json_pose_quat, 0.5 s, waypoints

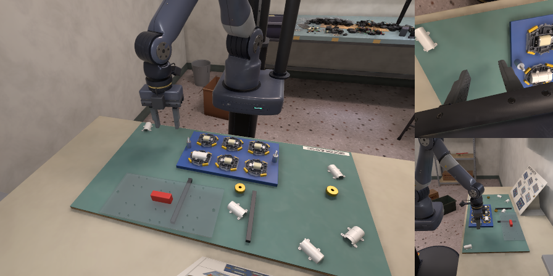R 444 -170 86, 1 1 -100, -14 99 1, 51. Base. Camera 938 105 476, -74 -22 -63, -27 96 -3
{"arm": {"position": [0.444, -0.170, 0.086], "rotation": [0.006, -0.070, 0.998, 0.006], "gripper": 0.051}, "base": [0.000, 0.000, 0.000]}

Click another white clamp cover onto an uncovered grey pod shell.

{"arm": {"position": [0.393, -0.275, 0.055], "rotation": [0.003, -0.124, 0.992, 0.001]}}
